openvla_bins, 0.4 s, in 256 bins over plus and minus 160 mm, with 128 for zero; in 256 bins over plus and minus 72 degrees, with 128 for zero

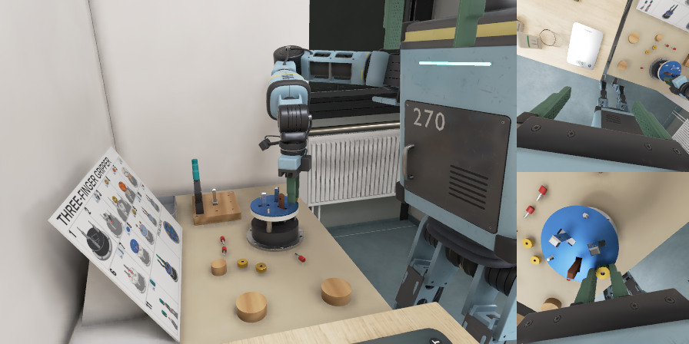R 93 64 894, 4 94 33, 35 -33 88, 24. L 206 -167 418, 3 94 33, -29 -31 91, 110. Base. Camera 473, -4 -94 -33

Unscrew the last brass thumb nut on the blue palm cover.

127 128 128 125 44 99 41 128 128 128 128 128 128 255 128 128 128
